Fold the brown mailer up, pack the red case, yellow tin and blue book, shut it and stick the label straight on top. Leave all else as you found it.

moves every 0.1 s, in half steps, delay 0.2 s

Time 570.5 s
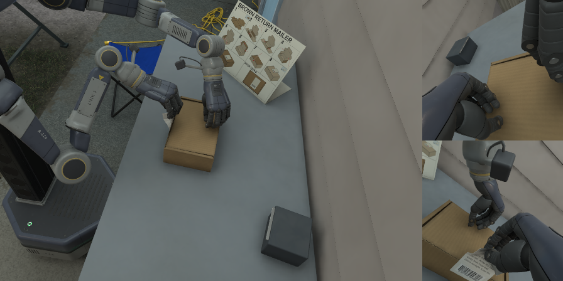C550 R497674413534594495593466487000t515543624i521553625m504554625r488550622l472552609e433686364 L527687416498600493466505594012t515467625i521440625m504440625r488439622l472437609e470646501

hold
hold
Rt500509496i499493497m501498499r500501500 L498500500
hold
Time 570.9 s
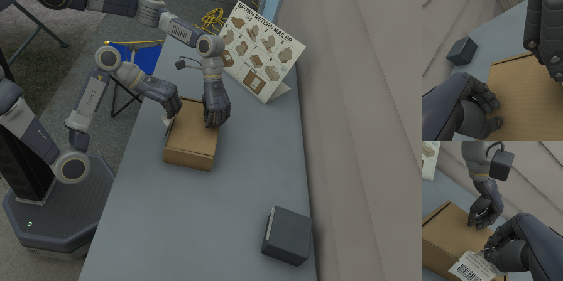C550 R497674413534594495593465486000t515544624i522554625m504553624r488548621l472552609e432686364 L527687416498600494466505594012t515467625i521440625m504440625r488439622l472437609e470646501

hold
L498500502
Lt499502500
R498498500
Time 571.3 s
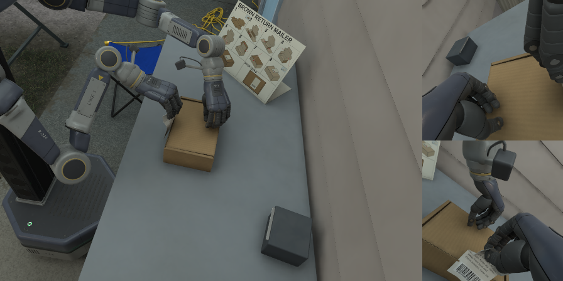C550 R497674413534594495593465486000t515543624i521554625m505553624r488549621l472552609e432686364 L527686416498600494466505594013t514468625i521440625m504440625r488439622l472437609e470646501

R492500501499500496500 L498504502t500501500
R479504502498500489500 L498506500
R471508503499500486500 L498508500t500501500
R469508503499500484500
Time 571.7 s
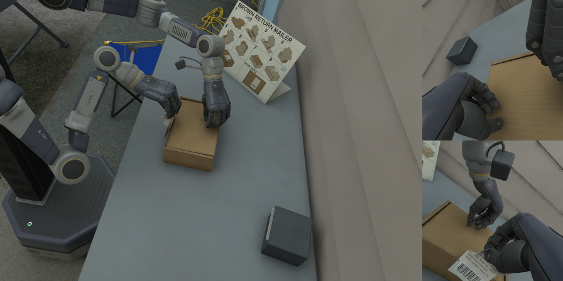C550 R496674413536593494592463486000t515543624i521554625m505553624r488550621l472552609e432686364 L527687416498600494466505594013t515468625i521440625m504440625r488439622l472437609e470646501

R473510503497500483500 Lt500501500
R475512504497500485500 Lt500500501
R477514504499500486500
R477514502499500486500
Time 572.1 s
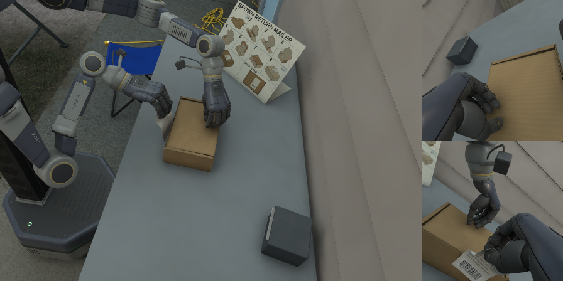C550 R491676414548588493587452487000t515543624i521554625m505553624r488550621l472551609e423691363 L527687416498600494466505594013t515468624i521440625m504440625r488439622l472437609e470646501

R478516500497500485500
R479514502497500483500t502510497i499494498 Lt500500499
R479514502499500486500e431516502
R479512502498500487500e438510503 Lt500499499
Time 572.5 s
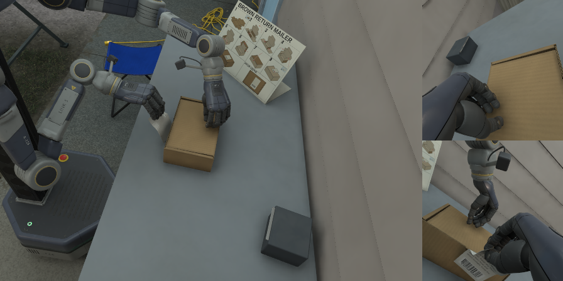C550 R486679414557582491581442488000t515543624i521554625m505553624r488550621l472551609e410696363 L527686416498600494466505594012t515468625i521440625m504440625r488439622l472437609e470646501

R481508503498500489500e456506498
R481506503499500492500e478500486
R481508503499500492500e501496472
R479510502499500492500e519492461
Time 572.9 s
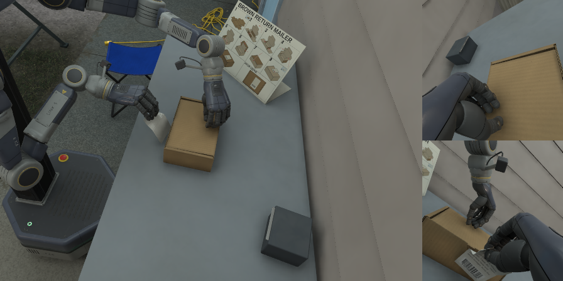C550 R483681415564576490576435489000t515544624i521554625m505553624r488549621l472551609e397699363 L527687416498600494466505594013t515468624i521440625m504440625r488439622l472437609e470646501

R479508502499500492500e525490464 Lt500498500
R477506502499500494500e519490473
R475502502499500496500e513494484
R475496502
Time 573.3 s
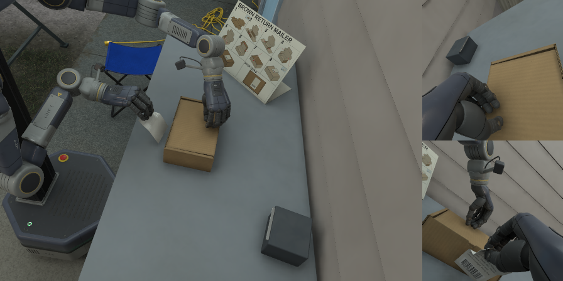C550 R478682416569571490571430489000t515544624i521554625m505553624r488549621l472551609e400697356 L527687416498600494466505594013t515468624i521440625m504440625r488439622l472437609e470646501

R482496501
hold
hold
hold
